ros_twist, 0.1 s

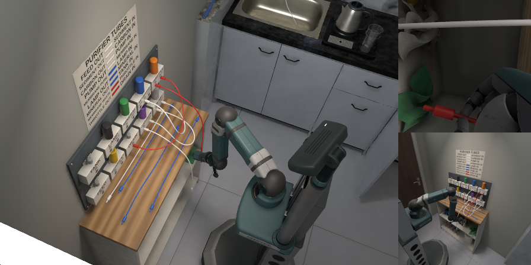R 464 -270 686, 13 -68 -72, 98 20 0, 0, tips 18 37 106, 19 52 108, 7 45 63. Base. Camera 115 889 2517, 18 -57 -80, -92 -38 6

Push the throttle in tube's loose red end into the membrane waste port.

twist: {linear: {x: -0.061, y: 0.099, z: 0.166}, angular: {x: 0.95, y: -0.15, z: -0.70}}
gripper: {position: 0.000}
thumb: {thumb_x: 0.000, thumb_y: 0.000, thumb_z: 0.000}
index: {index_x: 0.000, index_y: 0.000, index_z: 0.000}
middle: {middle_x: 0.000, middle_y: 0.000, middle_z: 0.000}
cmd_vel: {linear: {x: 0.000, y: 0.000}, angular: {z: 0.00}}
